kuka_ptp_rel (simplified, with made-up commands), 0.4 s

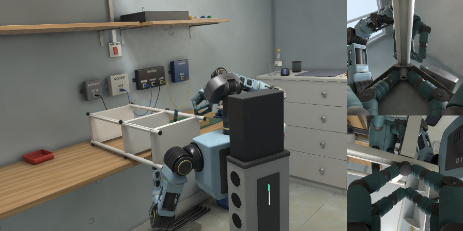R joints 128 45 -82 107 -24 71 41, 295 5 1005, -22 73 -64, -88 -44 -20, 11, tips 18 -13 130, 19 14 130, -19 5 128, -19 -6 128. L joints 10 14 -16 129 -39 54 -84, 314 33 960, -21 -70 68, -19 71 68, 112, tips 19 92 115, 19 -92 115, -19 -14 131, -19 10 131. Torso joints 392. Base. Camera -992 760 1346, 87 -43 -23, -45 -89 -8

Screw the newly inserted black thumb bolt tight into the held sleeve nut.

R: PTP_REL {A1 10.86, A2 -0.27, A3 -12.45, A4 0.18, A5 4.09, A6 -3.17, A7 42.89}
R: GRIP(0.0)
L: PTP_REL {A1 -0.10, A2 0.00, A3 -0.02, A4 0.03, A5 -0.02, A6 0.06, A7 -0.07}
